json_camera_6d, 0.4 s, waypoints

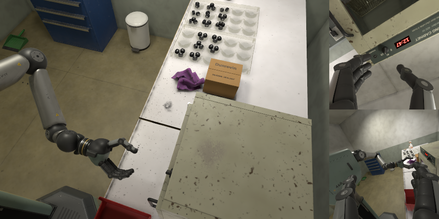R -358 404 326, 2 -82 57, 97 16 20, 126, tips 0 -75 145, 23 74 147, 0 74 147, -23 74 147. L -115 173 715, 95 26 -17, 26 -96 -6, 59, tips 0 39 145, 23 -38 147, 0 -38 147, -23 -38 147. Camera 1084, -2 -52 -86
{"right": {"position": [-0.358, 0.404, 0.326], "rotation": [0.256, -0.551, -0.794, 0.966, 0.165, 0.198], "gripper": 0.126, "thumb": [0.000, -0.075, 0.145], "index": [0.023, 0.074, 0.147], "middle": [0.000, 0.074, 0.147], "ring": [-0.023, 0.074, 0.147]}, "left": {"position": [-0.115, 0.173, 0.715], "rotation": [0.181, -0.015, 0.983, 0.256, -0.965, -0.062], "gripper": 0.059, "thumb": [0.000, 0.039, 0.145], "index": [0.023, -0.038, 0.147], "middle": [0.000, -0.038, 0.147], "ring": [-0.023, -0.038, 0.147]}}

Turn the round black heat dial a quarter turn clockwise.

{"done": true}
